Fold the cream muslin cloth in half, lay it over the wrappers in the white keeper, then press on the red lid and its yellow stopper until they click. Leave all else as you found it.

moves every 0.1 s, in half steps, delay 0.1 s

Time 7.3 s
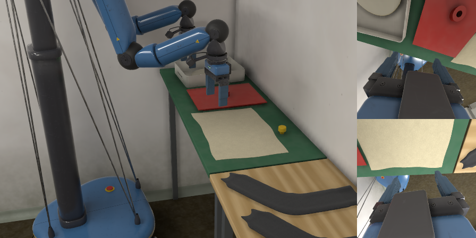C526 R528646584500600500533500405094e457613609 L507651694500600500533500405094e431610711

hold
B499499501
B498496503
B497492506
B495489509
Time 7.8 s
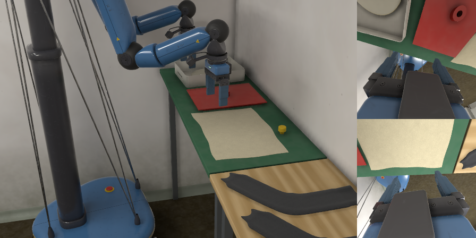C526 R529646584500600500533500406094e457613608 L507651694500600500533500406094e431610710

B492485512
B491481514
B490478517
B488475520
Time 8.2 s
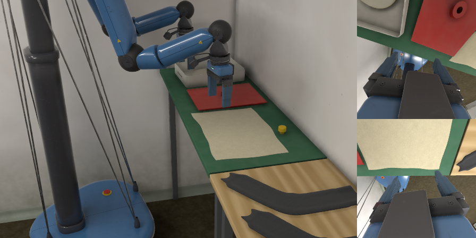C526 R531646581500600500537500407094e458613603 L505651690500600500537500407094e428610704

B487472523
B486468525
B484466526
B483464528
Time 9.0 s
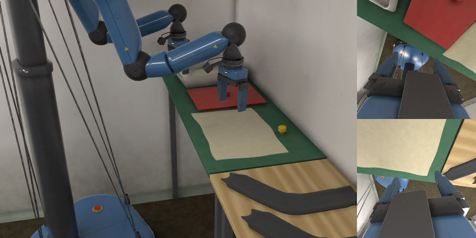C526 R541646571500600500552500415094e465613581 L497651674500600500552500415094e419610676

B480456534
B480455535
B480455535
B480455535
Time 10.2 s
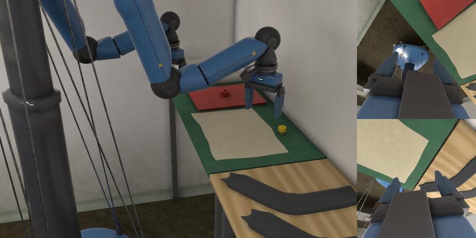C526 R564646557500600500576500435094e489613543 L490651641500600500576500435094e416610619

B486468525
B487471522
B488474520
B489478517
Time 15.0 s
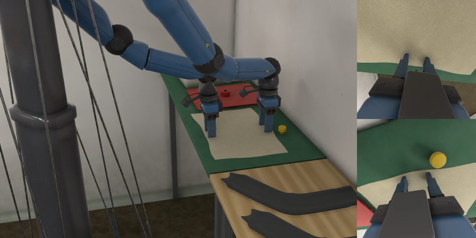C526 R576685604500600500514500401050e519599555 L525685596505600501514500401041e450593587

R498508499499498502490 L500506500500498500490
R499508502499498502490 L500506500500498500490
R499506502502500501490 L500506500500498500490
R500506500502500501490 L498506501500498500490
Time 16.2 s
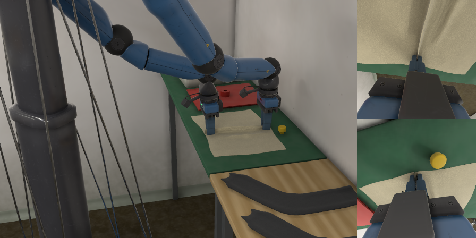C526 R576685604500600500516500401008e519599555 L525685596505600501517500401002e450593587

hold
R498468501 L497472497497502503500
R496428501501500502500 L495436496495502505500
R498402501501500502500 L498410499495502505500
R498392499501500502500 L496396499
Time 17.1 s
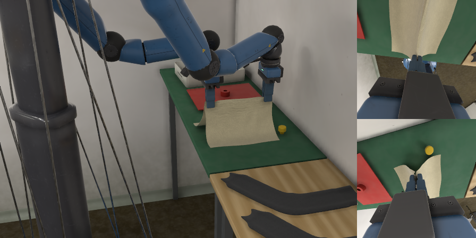C526 R576654604499600503516503401008e516603552 L524655596503600497515497401002e444598587

R530398527523490500500 L532400511490490497500
R533404532529488502500 L536404512489490495500
R527418528527490501500 L532418511491490495500
R521438520520494501500 L525438509493492496500
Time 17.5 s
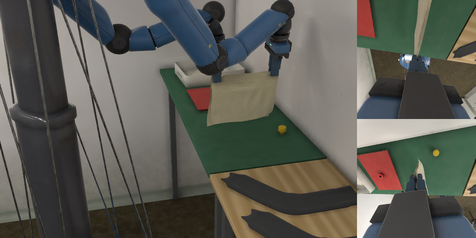C526 R582632610497598519523520405008e523598553 L531633598506599491522490403002e451592590

R511466511510496501500 L513466504494496498500
hold
hold
hold
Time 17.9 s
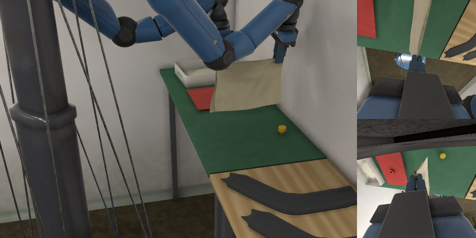C526 R585623613495596528526528408008e526596554 L534624599508599487525485404002e454588592

hold
hold
B501501500
B503503500
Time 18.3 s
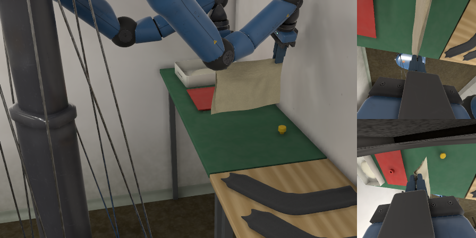C526 R585623613496596528526528408008e526596554 L534624599508599487525486404002e454588592

B506505500
B509508500
B512511500
R499500504500500500500 B514513500
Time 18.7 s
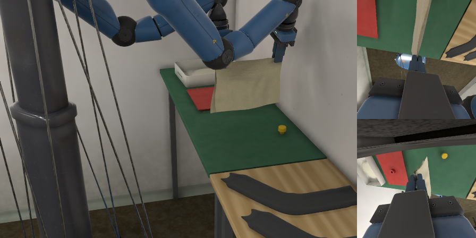C526 R584623616496596528526529408008e526596557 L534624602508599487525486404002e454588596

B517515501
B520518501
B522520500
B524522500
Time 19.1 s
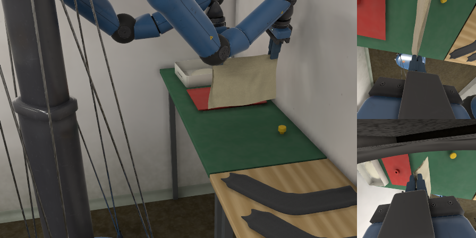C526 R582623626495596529526529408008e524596567 L532624612508599487526486404002e452588606

B526524500
B528526500
B529527500
B531528501
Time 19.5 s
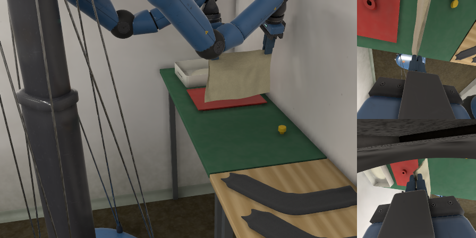C526 R580623642495596528526529408008e522596583 L530624628508599487526486404002e450588621

B532529501
B533530500
B534531500
B534531501
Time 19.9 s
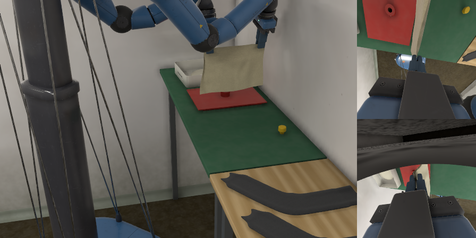C526 R577623661495596528526529408008e519596602 L526624647508599487526486404002e446588640

B534531501
B534531500
B534531500
B533531501
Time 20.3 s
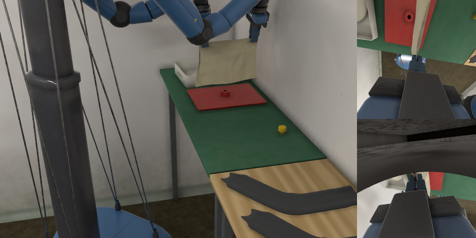C526 R573623682495596528527529408008e515596622 L523624668508599487526486404002e443588661

B533530501
B532529500
B530527500
B528525500
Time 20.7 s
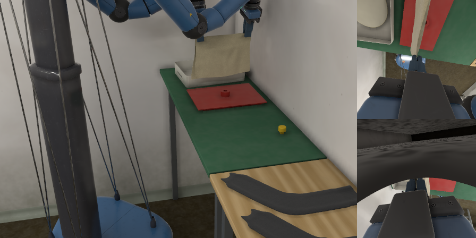C526 R570623702495596528527528408008e512596642 L520624688508599487526485405002e440588681

B526524501
B524523501
B522521500
B520518500
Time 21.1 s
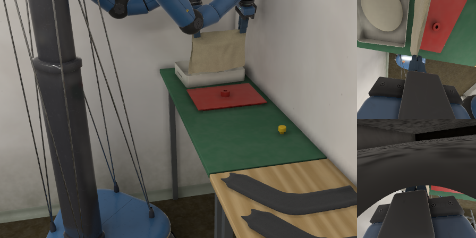C526 R567623718495596528527529408008e509596658 L517624704508599487526485405002e437588697

B518516500
B515513500
B512511500
B509508500
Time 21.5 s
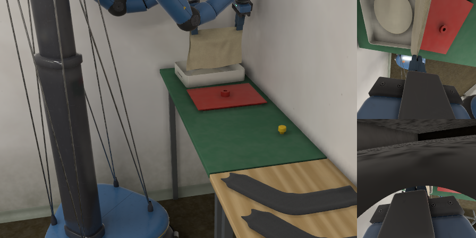C526 R565623729495596528527528408008e507596669 L515624715508599487526485405002e435588707

B507506500
L499498498
hold
hold
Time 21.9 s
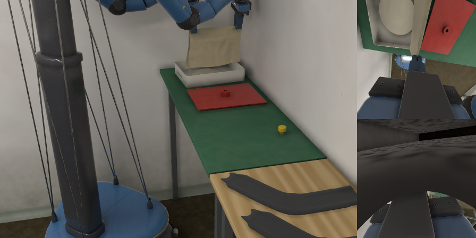C526 R565623733495596528527528408008e507596673 L514624719508599487526485405002e434588711

hold
hold
hold
hold
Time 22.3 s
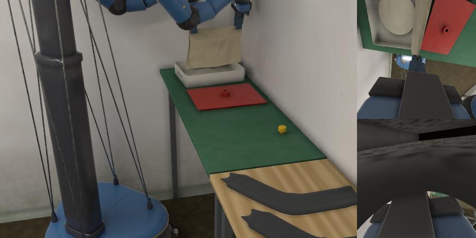C526 R565623733495596528527529408008e507596673 L514624718508599487526486405002e434588711

hold
hold
hold
hold
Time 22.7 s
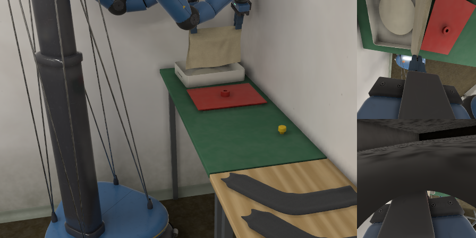C526 R565623733495596528527529408008e507596673 L514624719508599487526485405002e434588711

hold
R502534494487500501500 L501532496504500501500
R503570490475500501500 L502568492508500502500
R501588496469502500500 L503584497508502500500
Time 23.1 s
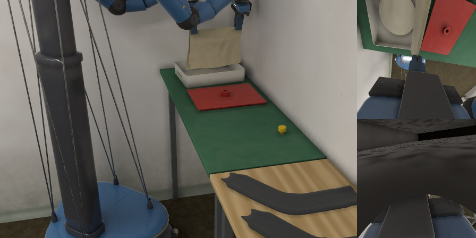C526 R565626732495597525527525407008e507596674 L515627718507599488526487404002e434588711

R500590506469502500500 L500586508508502500500
R494582529478500498500 L491580531507500504500
R486570552489500495500 L485570554507500506500
R482562566496500493500 L481562567507500504500
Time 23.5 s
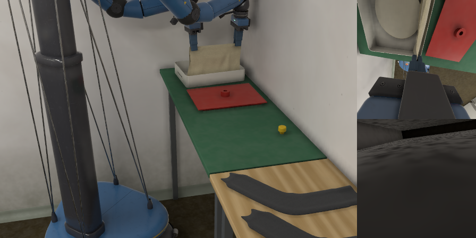C526 R565646735495600504526505404008e507592680 L514646721505600494526493404002e433590710

R481558569500500492500 L480558571507500504500
R480558571510502488500 L480558571506500500500
R481560569521502485500 L481560569506500493500
R481562567530500483500 L479564567507500491500
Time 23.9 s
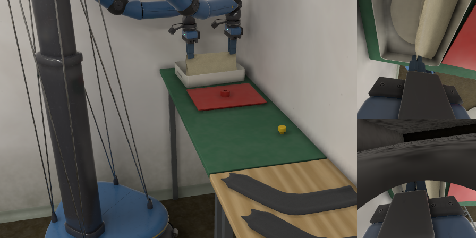C526 R560660750501600504526503403008e506585690 L510660736502600499526498403002e433588716

R482562564532500482500 L483562562507498489500
R487556548530500481500 L487554546504498487500
R491548533528500483500 L491546531502500484500
R494540521527500487500 L494540521501500482500
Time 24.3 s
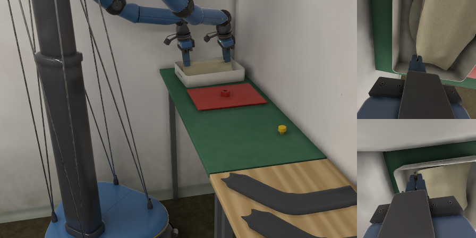C526 R557673763514596524528520406008e501588691 L506673750510599503526500404002e429590721

R497534512522500489500 L496534513500500484500
R499518504514500494500 L498518506499500489500
R499504502
hold
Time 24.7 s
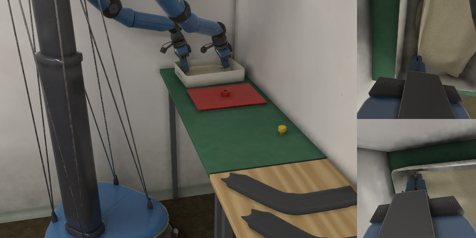C526 R556680766522590539530532410008e498593687 L505681753521598503526497403002e425593722

hold
hold
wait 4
R500498500500500500510 L501498498500500500514
R500498500500500500508 L501496498
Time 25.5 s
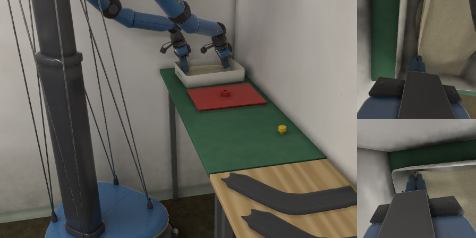C526 R556681767522589539530532410008e498593687 L506681753522598503526497403002e425594722

R500498500
hold
hold
hold
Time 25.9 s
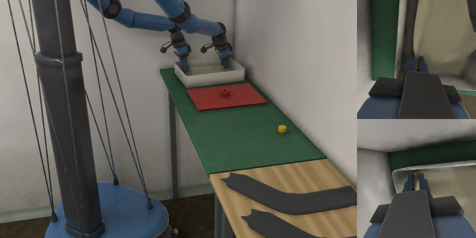C526 R556680767522589539530532410016e498593687 L506680753522598503526497403016e424594722

hold
hold
R501470498488500505500 L501470498499500510500
R499442496475502510500 L499440498499500520500
R500430494470502512500 L493422496497502526500
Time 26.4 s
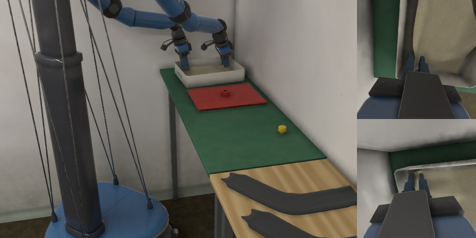C526 R556676766519592534529528408016e498593688 L506676753517599502526498403016e425593722

R499432487469500514540 L481424495496500528540
R498446468476502512540 L460444495499500520540
R495464445483502510540 L436470493500500508540
R489482420488502507540 L415484491499500502540
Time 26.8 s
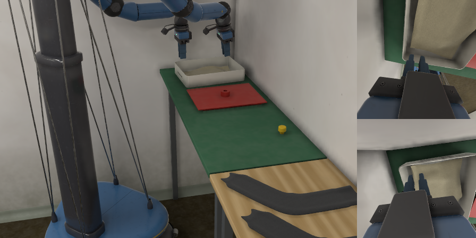C526 R556664761511598514526511404016e501588692 L500662752500600500526500403018e427592722

R487492405493502504537 L407488491500500500540
R488500395495502503500 L403494492500500500540
R488502393497502503500 L403496492499500502539
R488504395495502505500 L417496494
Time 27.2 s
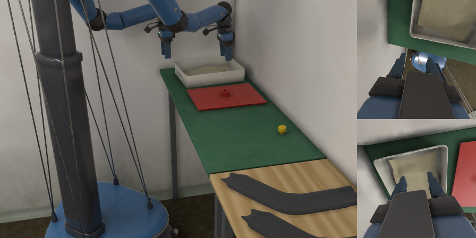C526 R553662740508599509524507403058e495600678 L479660750501600501526500403056e409605716

R489504395495502505500 L435498495
R489502395495502503500 L459500497
R488502395495502503500 L484500500
R488502395495502505500
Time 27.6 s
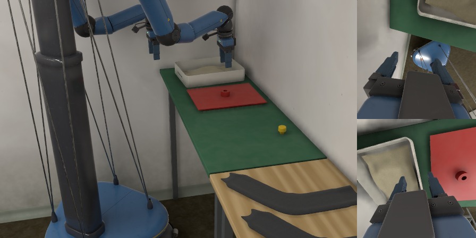C526 R551662717506600506523505403058e487609664 L467659749500600500526500403094e397611712

R489502397495502505500
R489502397495504503500
R489504397495504503500
R489514404495502505500
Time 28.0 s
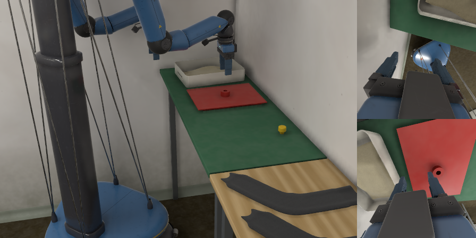C526 R548663694503600503520502402058e480613652 L467659749500600500526500403094e397611712

R490530414495502505500
R494546440
R497554472
R498538491498500499500
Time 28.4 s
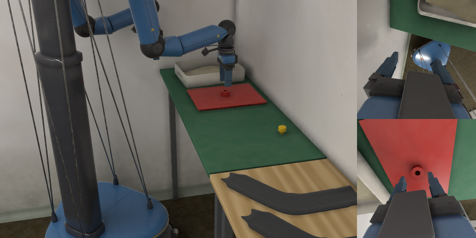C526 R546670678500600501519501402058e473615646 L467659749500600500526500403094e397611712

R501514498 L500500500
R500502500
hold
hold
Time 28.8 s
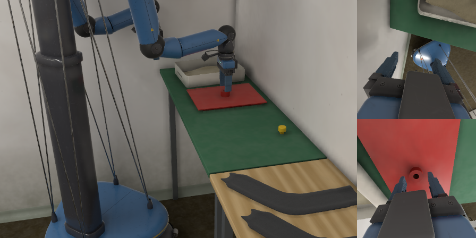C526 R546674677500600500519500402058e473615645 L467659749500600500526500403094e397611712

hold
R499516502
R501532502
R501536502
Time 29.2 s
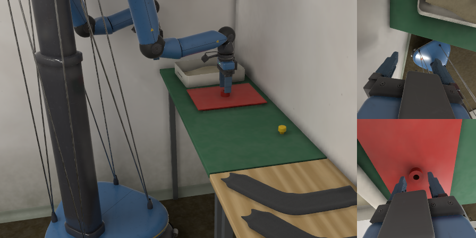C526 R546677677500600500519500402058e473615645 L467659749500600500526500403094e397611712

R500530500
R498516499
hold
hold
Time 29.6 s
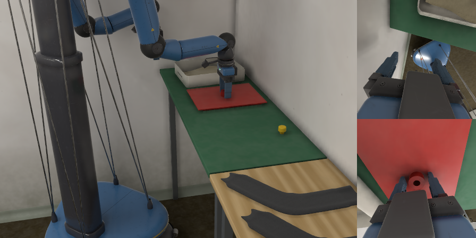C526 R546682678500600500519500402058e473615646 L467659749500600500526500403094e397611712

R500500500500498500460
R500500500500498500460
R500500500500500500460
hold
R500500500500500500460
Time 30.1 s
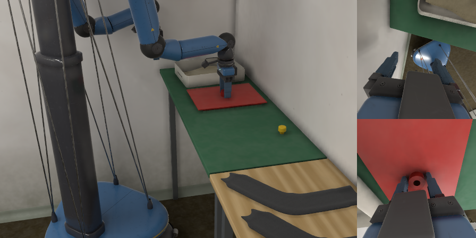C526 R546682678500600500520500402043e473615646 L467659749500600500526500403094e397611712

R500500500500500500490
R500500500500500500490
R500500500500500500490
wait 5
R500464500
R499426502
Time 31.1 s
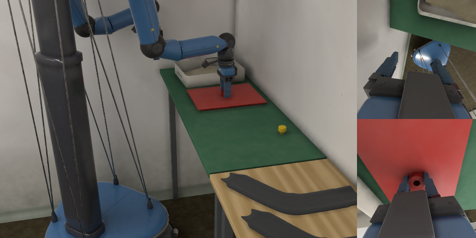C526 R546681678500600500520500402039e473615646 L467659749500600500526500403094e397611712

R499406512
R494408529
R487440563500498500500
R481476592
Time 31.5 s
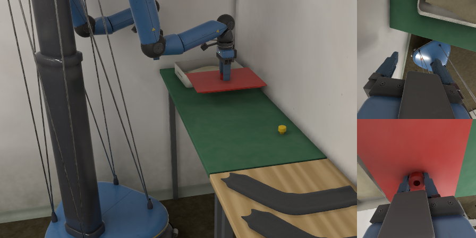C526 R545662683501600500520500402039e474615647 L467659749500600500526500403094e397611712

R479494604502496501500
R479500606502496501500
R479500606
R478500608502496501500
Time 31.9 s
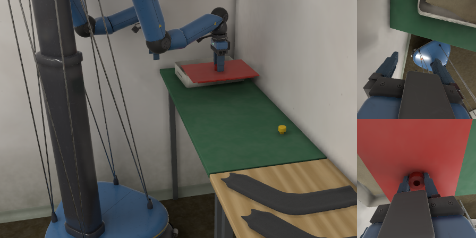C526 R541661705500600500522500403039e478613654 L467659749500600500526500403094e397611712

R477500606
R477498606500496500500
R479498604
R481502600502498501500
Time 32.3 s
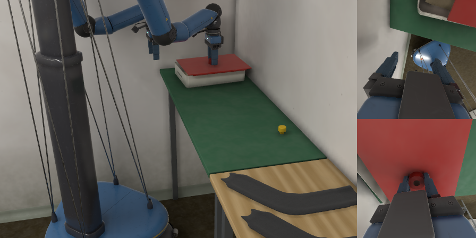C526 R536662729500600499525499403039e483609666 L467659749500600500526500403094e397611712

R484510572502498501500
R491518541
R498512516
hold
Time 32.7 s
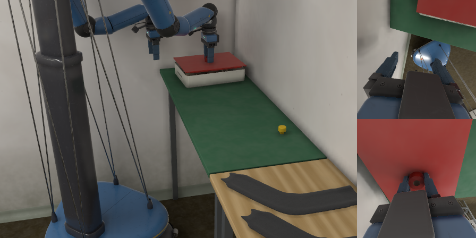C526 R533665743500600499526499403039e487604677 L467659749500600500526500403094e397611712

hold
hold
hold
hold
